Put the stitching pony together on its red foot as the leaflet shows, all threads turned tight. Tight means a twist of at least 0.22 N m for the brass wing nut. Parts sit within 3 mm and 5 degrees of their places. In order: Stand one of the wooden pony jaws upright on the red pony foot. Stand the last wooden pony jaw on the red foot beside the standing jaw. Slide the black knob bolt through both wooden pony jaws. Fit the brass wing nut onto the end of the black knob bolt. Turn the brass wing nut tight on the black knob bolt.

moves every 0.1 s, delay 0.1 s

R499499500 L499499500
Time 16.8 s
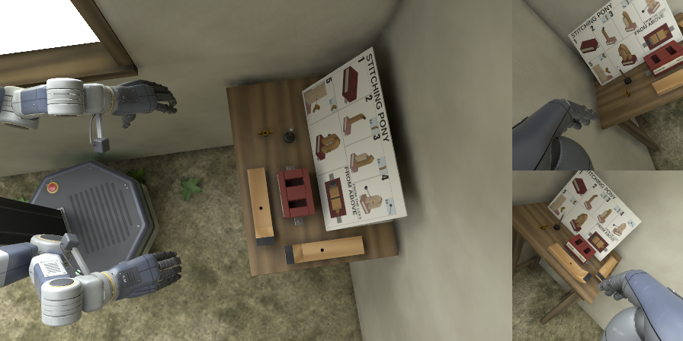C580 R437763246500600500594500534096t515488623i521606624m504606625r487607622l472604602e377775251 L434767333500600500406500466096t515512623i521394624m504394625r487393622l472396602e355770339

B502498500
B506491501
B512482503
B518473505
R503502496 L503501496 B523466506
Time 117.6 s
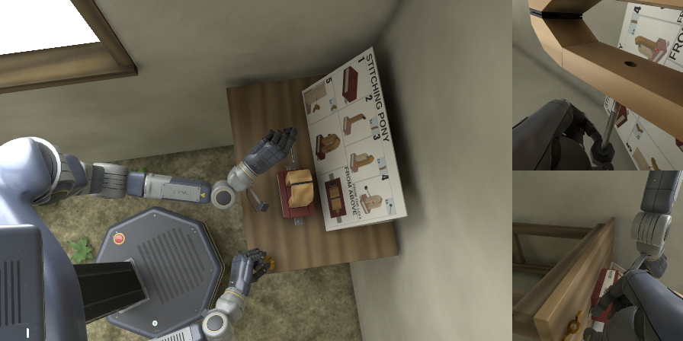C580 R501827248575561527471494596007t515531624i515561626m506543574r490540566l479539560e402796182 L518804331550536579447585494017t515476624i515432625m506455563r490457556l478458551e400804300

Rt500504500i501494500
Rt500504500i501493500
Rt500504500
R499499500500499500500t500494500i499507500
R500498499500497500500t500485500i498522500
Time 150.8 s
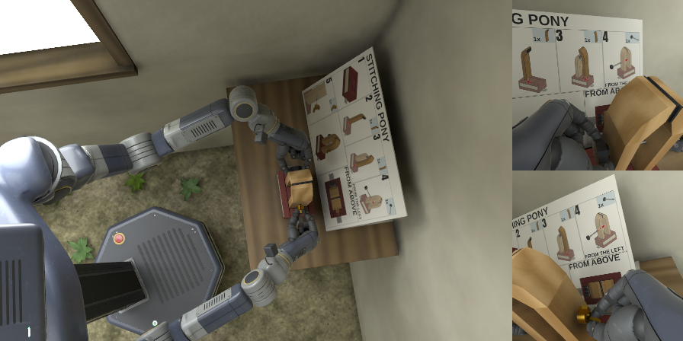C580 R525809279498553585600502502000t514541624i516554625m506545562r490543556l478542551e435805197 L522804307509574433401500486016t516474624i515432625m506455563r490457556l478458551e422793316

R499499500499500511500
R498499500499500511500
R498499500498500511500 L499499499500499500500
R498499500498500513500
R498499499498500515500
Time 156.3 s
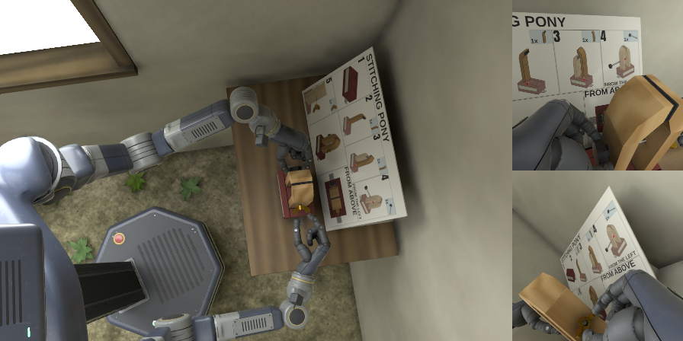C580 R527805273465503594593487535010t515529624i515565626m506543574r490541566l479539559e446804203 L522804307508576436401500487016t515475624i515432625m506455563r490457556l478458551e422793316

R497498508506500468500
R496499514502500490500
R496500512497500517500
R498501505493500538500
R499501501492500546500
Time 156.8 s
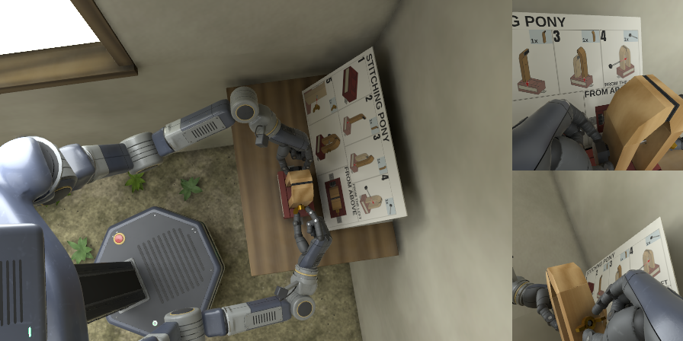C580 R527805278468512594577446533010t515529624i515565626m506543574r490541566l479539559e450803206 L522804307508576436401500487016t515475624i515432625m506455563r490457556l478458551e422793316

R499501500492501547500
R500501500492501546500
R500501500493500546500t501501500i499500499
R499501500493500546500
R498500499492500548500
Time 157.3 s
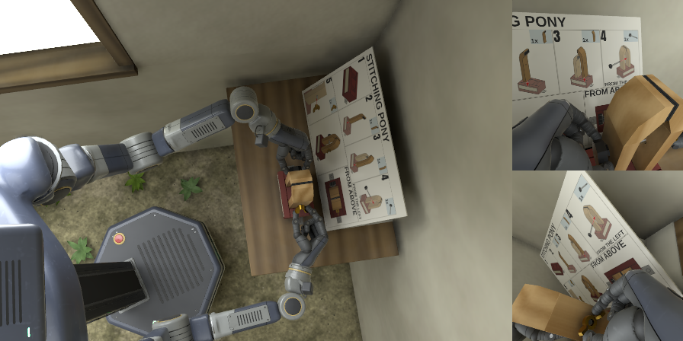C580 R527806278466494594589529534011t514528624i516565626m506543574r490541566l479539559e444804202 L522804307508576436401500487016t516475624i515432625m506455563r490457556l478458551e423793316

R498500499491500552500
R498501500490500555500
R498501500490500556500t501502500
R497500499490501557500
R497499499490500557500t502502500i500500501
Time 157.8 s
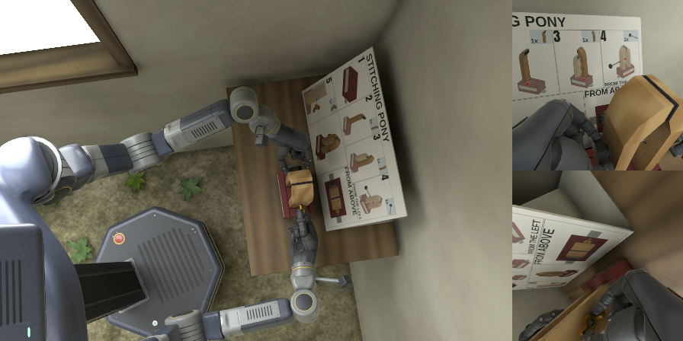C580 R526806278480480596522595524011t514528624i515565625m507543574r490541566l479539559e454802206 L522804307508576436401500487016t516475624i515432625m506455563r490457556l478458551e423793316

R497498499491500557500
R497497500491500557500
R498497500491500557500 L499499499500501500500t500482495
R498497500491500557500i499499500
R498497500493500544500i499498499
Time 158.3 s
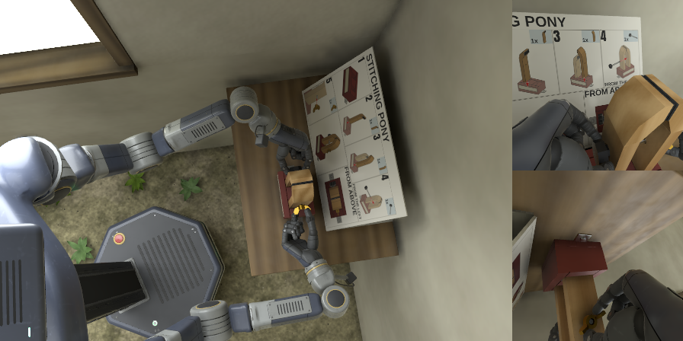C580 R526806278501487599425565509010t514529624i515566626m507543574r490541566l479539559e470794212 L522804307508576436401500487016t516475624i515432625m506455563r490457556l478458551e423793316

R498498500497500521500t502500500
Ri500498499
hold
Rt502500500
R500500496502500487500 L499500500
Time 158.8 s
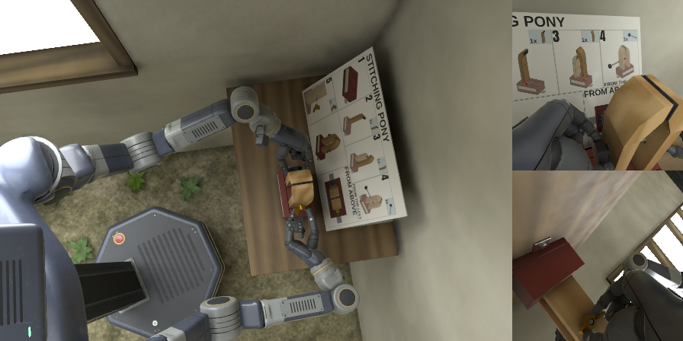C580 R526805278505494600405530507010t515529624i515565625m507543574r490541566l479539559e474791214 L522804307508576436401500488016t516475624i515432625m506455563r490457556l478458551e423793316

R502502491506501465500
R502502488509501450500
R502501489510500445500t499500500i500501500
R502500492509500444500
R502500497509500445500
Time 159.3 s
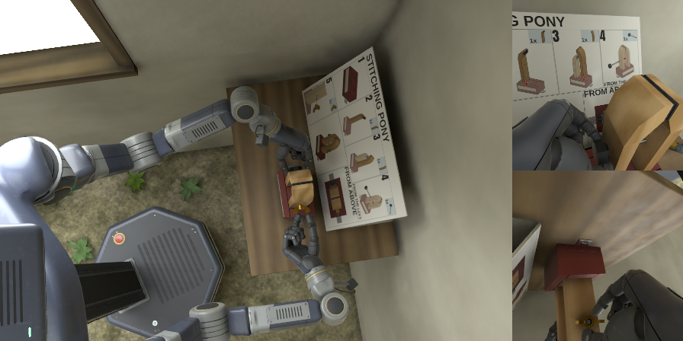C580 R527806274498482598444582514010t517529625i515564625m507543574r490541566l479539559e466797209 L522804307508576436401500488016t515475624i515432625m506455563r490457556l478458551e423793316

R501499500509500445500t499500500
R500499500509500445500
R500498500509500445500
R501498500509501444500
R501498500509501446500
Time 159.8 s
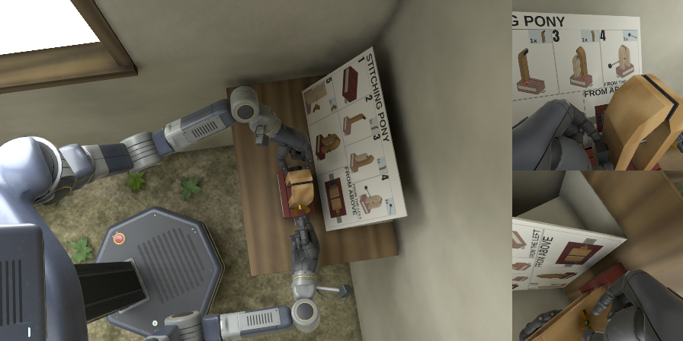C580 R527806273476481595543586528010t515529624i515565625m507543574r490541566l479539559e450803204 L522804307508576436401500488016t515475624i515432625m506455563r490457556l478458551e423793316

R500498500509500449500
R499498500508500451500
R499499499508501452500
R499498499508501452500
R499497500508501450500
